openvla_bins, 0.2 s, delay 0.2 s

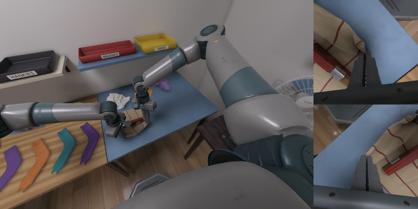R -59 104 665, 8 77 64, -92 -19 34, 2. L -211 196 657, 0 65 76, -21 74 -64, 3. Base. Head -23 49. Camera 650, 0 -65 -76

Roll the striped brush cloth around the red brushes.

127 124 127 125 129 127 0 125 120 122 122 130 126 10 128 128 128 128 128
